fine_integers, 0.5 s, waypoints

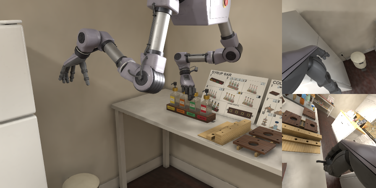R 185 -310 190, 0 -1 -100, -66 75 -1, 13, tips 15 32 123, 22 60 125, 5 60 125, -12 43 55, -28 40 51. L 430 331 406, 0 0 -100, -100 0 0, 96, tips 15 12 123, 26 -105 124, 5 -106 125, -16 -106 122, -40 -102 103. Base. Camera -504 1157 703, 56 -78 -29, -82 -57 -4
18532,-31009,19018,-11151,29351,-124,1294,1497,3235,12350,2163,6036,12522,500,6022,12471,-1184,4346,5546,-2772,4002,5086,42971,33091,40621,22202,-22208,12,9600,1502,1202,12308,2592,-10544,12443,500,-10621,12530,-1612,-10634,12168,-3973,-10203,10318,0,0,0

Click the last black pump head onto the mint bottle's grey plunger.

19490,-35189,22896,-87,31422,-7,0,1992,6508,10758,1965,4159,11735,500,4331,11588,-1162,4286,5572,-2735,3939,5133,42987,33077,40589,22216,-22215,0,9600,1500,1195,12310,2592,-10540,12445,500,-10617,12531,-1612,-10633,12168,-3972,-10201,10319,13,3,0
